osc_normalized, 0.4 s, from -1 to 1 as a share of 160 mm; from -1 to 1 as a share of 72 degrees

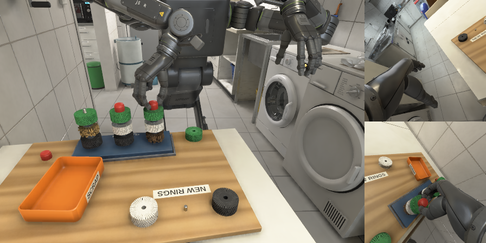R 464 -219 166, -1 0 -100, 37 -93 0, 21, tips 16 29 124, 23 66 124, 6 65 124, -10 41 63, -21 39 57. L 482 185 259, 0 0 -100, -100 0 0, 96, tips 15 12 123, 21 -106 124, 4 -106 125, -13 -107 122, -28 -104 102. Base. Camera 1025 -253 421, -85 18 -49, 20 98 1

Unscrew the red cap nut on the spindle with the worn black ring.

[-0.005, -0.002, -0.001, 0.005, -0.001, 0.677, 0.88, -0.001, 0.027, -0.012, -0.003, -0.018, -0.006, 0.000, -0.020, -0.005, 0.001, 0.000, -0.020, 0.001, 0.003, -0.017, -0.003, -0.003, 0.002, 0.000, 0.000, 0.000, -1.00, 0.000, 0.000, 0.000, 0.000, 0.000, 0.000, 0.000, 0.000, 0.000, 0.000, 0.000, 0.000, 0.000, 0.000, 0.000, 0.000, 0.000, 0.000]
